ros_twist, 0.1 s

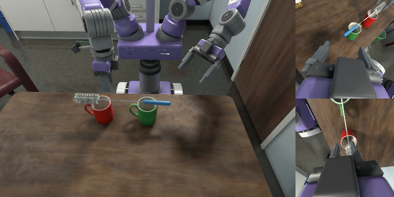R 584 -143 931, 0 -5 -100, 100 0 0, 36. L 534 164 944, 49 -59 -65, -77 -64 0, 94. Camera 1063 15 1369, -68 -2 -73, -3 100 0

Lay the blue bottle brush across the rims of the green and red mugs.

right_twist: {linear: {x: -0.080, y: -0.100, z: 0.107}, angular: {x: 0.00, y: 0.00, z: 0.00}}
right_gripper: {position: 0.036}
left_twist: {linear: {x: 0.000, y: 0.000, z: 0.000}, angular: {x: 0.00, y: 0.00, z: 0.00}}
left_gripper: {position: 0.094}
